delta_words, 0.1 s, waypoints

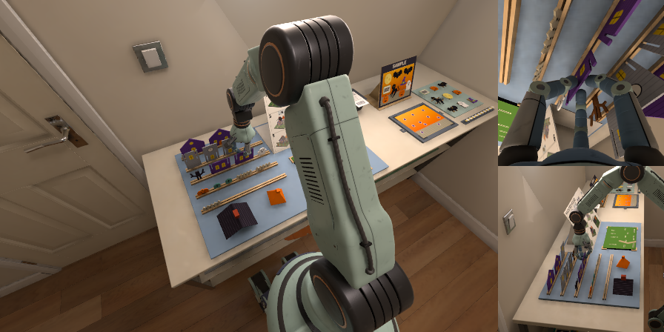R -23 622 509, 1 100 -4, -45 4 89, 15, tips 0 -15 147, 14 8 147, -14 8 147. Base. Camera 709, 0 82 57, 100 0 0

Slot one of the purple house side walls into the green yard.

R down 2 near 1 tipaway 0 close 14t500507500i493496500m507496500 B500500500
